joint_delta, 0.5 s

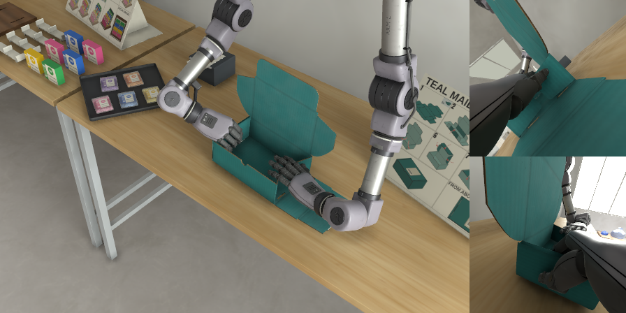R joints -9 6 66 -131 98 77, 163 -102 869, -51 14 -85, -13 96 23, 4, tips 16 38 124, 21 58 125, 5 55 124, -11 53 121, -31 62 109. L joints -6 11 34 -97 88 19, 175 135 814, 1 -61 -80, 20 78 -59, 30, tips 55 -104 75, 30 -143 97, 5 -154 102, -20 -145 98, -44 -121 86. Torso joints 681. Base. Camera 1032 788 1915, -52 -53 -67, -72 70 0

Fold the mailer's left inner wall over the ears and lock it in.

R483484549417476586496t507534482i499484493m500494496r500497500l500499500 L495494489485468485485t499500500i497512513m500500500r500501500l503508508 T499
